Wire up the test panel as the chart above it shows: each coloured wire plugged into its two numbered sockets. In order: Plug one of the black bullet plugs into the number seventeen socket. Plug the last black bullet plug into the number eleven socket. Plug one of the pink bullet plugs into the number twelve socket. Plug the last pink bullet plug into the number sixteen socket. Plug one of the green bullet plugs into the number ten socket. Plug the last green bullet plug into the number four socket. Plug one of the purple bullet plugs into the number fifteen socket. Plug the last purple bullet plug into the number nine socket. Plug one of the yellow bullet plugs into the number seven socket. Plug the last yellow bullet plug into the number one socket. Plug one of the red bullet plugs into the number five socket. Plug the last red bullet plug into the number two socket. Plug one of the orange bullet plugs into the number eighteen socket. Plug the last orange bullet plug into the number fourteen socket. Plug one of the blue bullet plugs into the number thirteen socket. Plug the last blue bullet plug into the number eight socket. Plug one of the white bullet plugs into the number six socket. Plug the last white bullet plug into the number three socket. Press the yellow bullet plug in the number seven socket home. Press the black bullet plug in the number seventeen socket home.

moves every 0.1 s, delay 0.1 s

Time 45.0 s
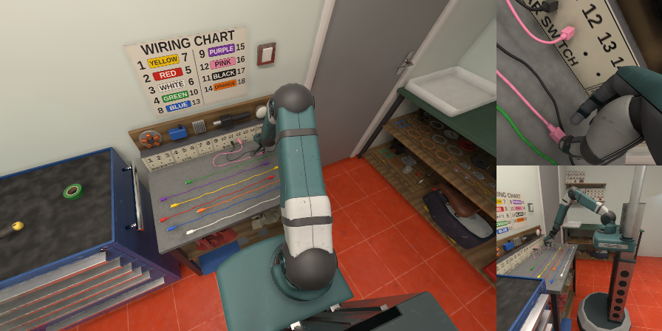C552 R517694426523597510460500592008t515530624i516564626m506544574e524568348

R500500500500500500500
R499500500
R495501497500498500500
R490504494501497499500
R491509495
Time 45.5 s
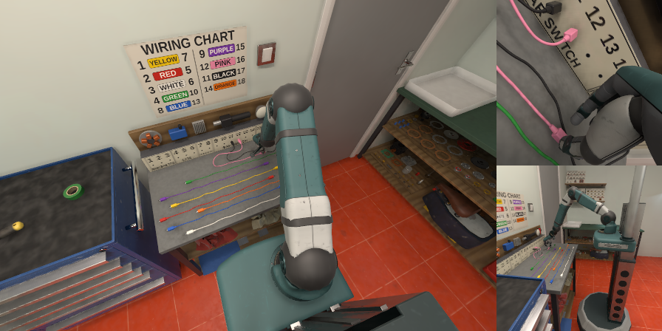C552 R515695426524596511458500591008t515530624i516564626m506544574e523568348

R496513498500499500500
R503513501
R507510503500501500500
R508506505
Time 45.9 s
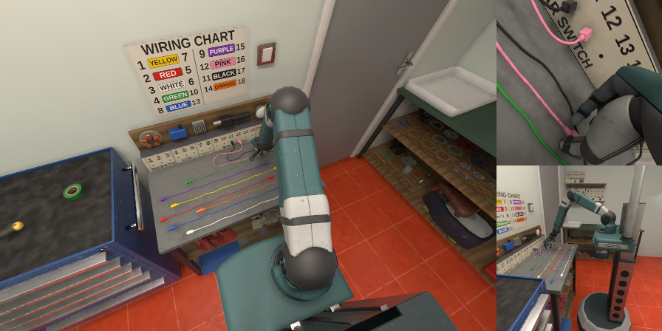C552 R516700425524596511458500591008t515530624i516564626m506544574e523572351

R507502505500501500500
R504502503500501500500
R502502501
Ri499501500
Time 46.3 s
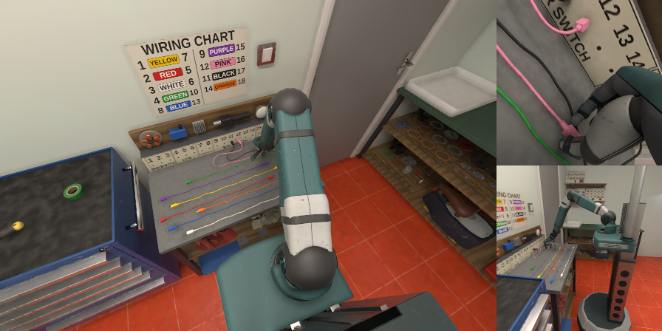C552 R517700427524596511459499591008t515530624i516562625m506544574e524573351

hold
Rt500504500i500495500
R501501500
R501500500t500504500
Rt500504500i501493500
Rt501500500i500496500
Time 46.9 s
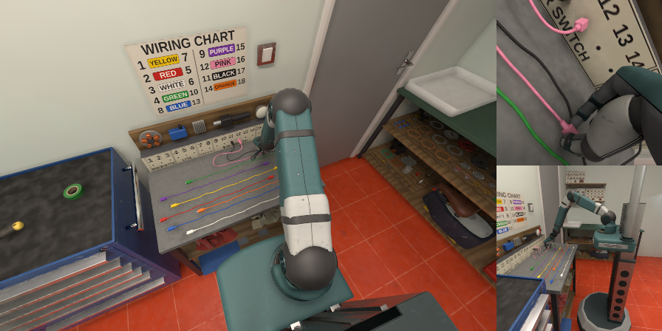C552 R517700427524596511459500591003t515534624i516559626m506544574e524573351

Rt500506498i501492497m500500499
Rt501513496i502486494m500500497
Rt502519493i504483492
R500499500t502515495i503486495m500500497
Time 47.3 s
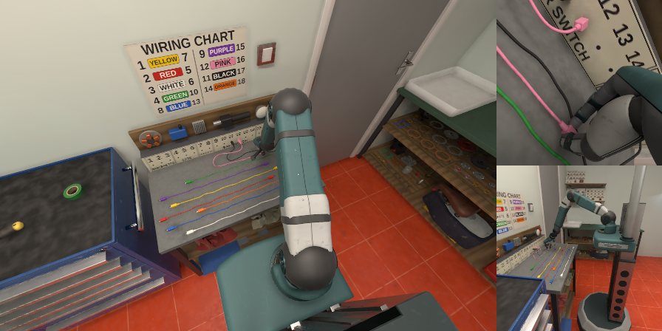C552 R518700427524596511459500591001t515534624i516556625m506544572e524573351

R500493500t501510497i501491497m500500497
R500485500t501508498i499493498m500500497
R501474501499497497500m500500497
R502468502497493494500t502508498i501492497m500500497
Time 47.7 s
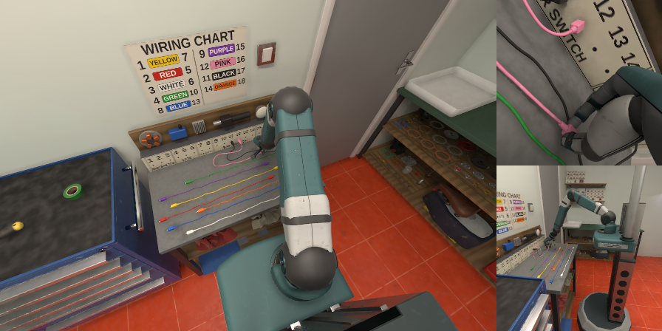C552 R518697427524596511459500591001t515535624i516557626m506544569e524570350

R504472505495484487500i501491497m500500497
R506481508493475481500m500500497
R508489509491470478500i501492497m500500497
R509494508491468479500m500500497
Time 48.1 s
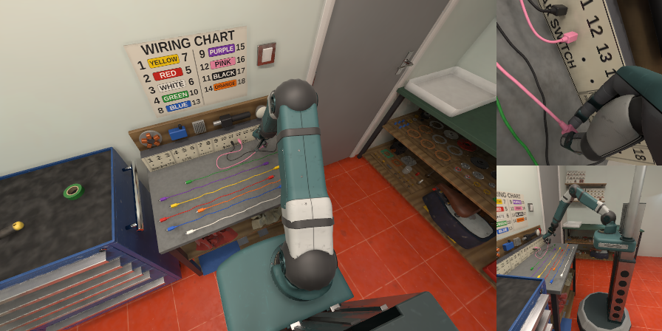C552 R520686429538592512442514580001t515534624i516557626m506544566e524564346

R510497507491468480500t502510497i502490497m500501498
R510498508491467481500t502512496i502489496
R511499509491466483500t502514495i502487495
R511499509490466484500t502515495i502485494
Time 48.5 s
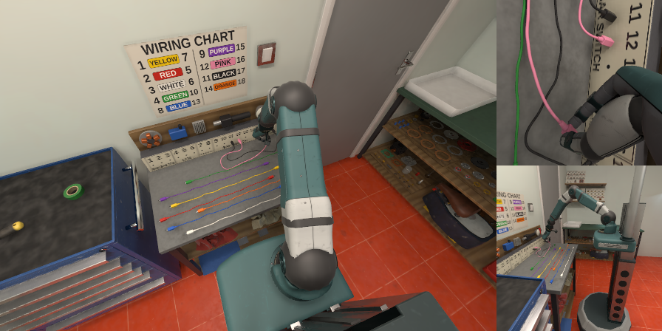C552 R524684432556580523421543543001t516535624i517557626m506545563e524567348

R512500509490465485500t502517494i502483493
R511502511490466487500i503482493
R508508515491469490500t502517494
R504513519493474492500
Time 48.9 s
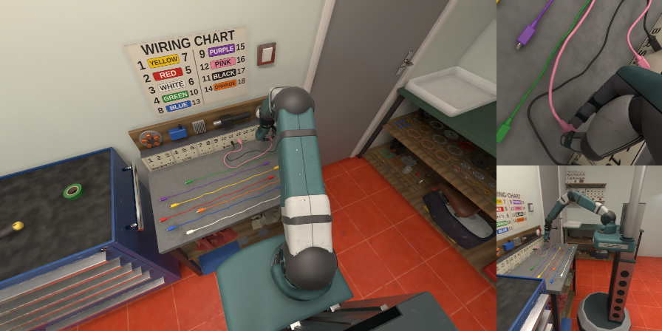C552 R529684438555572542424564489001t516535624i516556625m506545563e525575352

R500518520496484496500
R496517518499493498500
R496511510
hold
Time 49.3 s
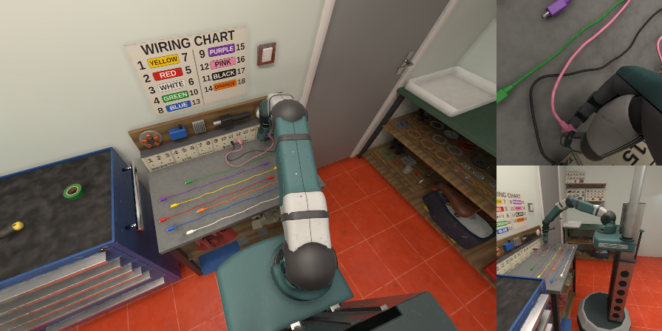C552 R529690445550572549432567471001t516535624i517556626m506545563e525585356

Rt502512496i502488495
Rt501507498i500493497m500500499
R499500502
R497500507501500500500
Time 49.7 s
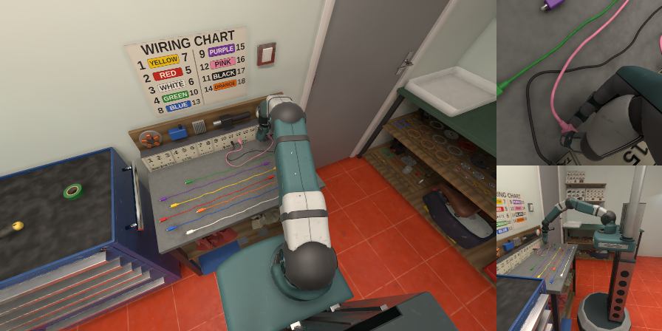C552 R528691446550571549432567471001t516535624i517557625m506545563e525586357

R494500511
R494500511501499500500
R496500508
R498499506
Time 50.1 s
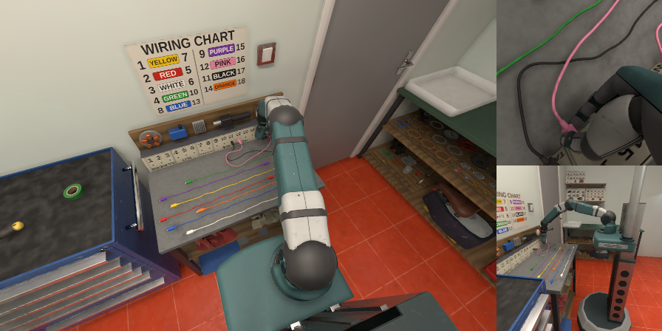C552 R526691450549571551432568472001t516535624i516557625m506545562e524591358

R498500505
R498501504
R499500504501499500500
R500500502507495499500t501509497i502491497
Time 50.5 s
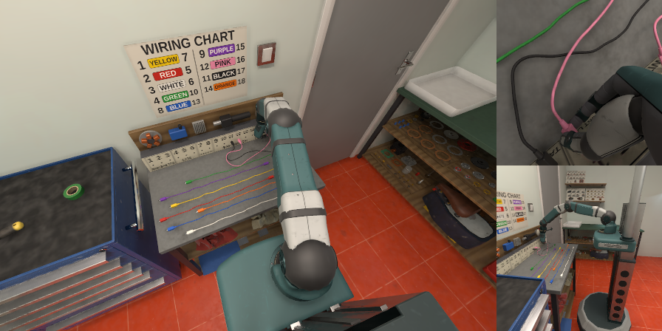C552 R525691452549571551432567471001t516535624i516557625m506545562e523593358

R500501500512491498500t501511497i502489497
R500501498515488497500t500512496i502488496
R500502498515487496500t500514495i502485495
R501502499515486495500t500515495i502483494
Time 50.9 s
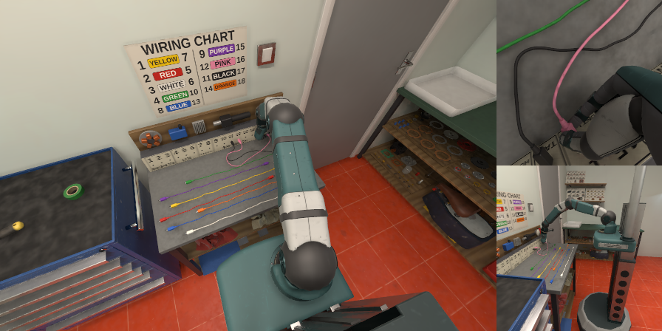C552 R525691452544562565437573474001t517535624i516557626m506545562e524586357

R501502499516485493500t500517494i503482493m500500501
R501502499516485492500
R501502500514486492500
R500502500509491494500
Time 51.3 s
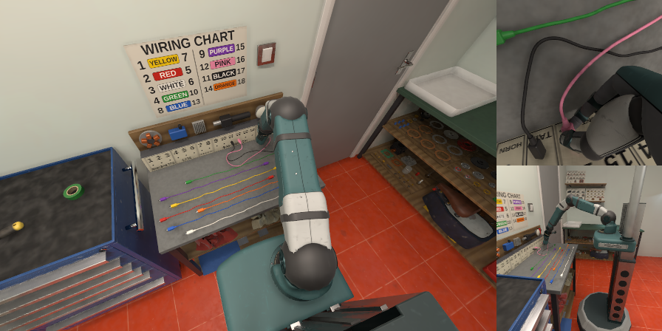C552 R525692452534542584449583479000t517536624i517557626m506545563e524581355

hold
hold
hold
R499498503t502525489i504474487
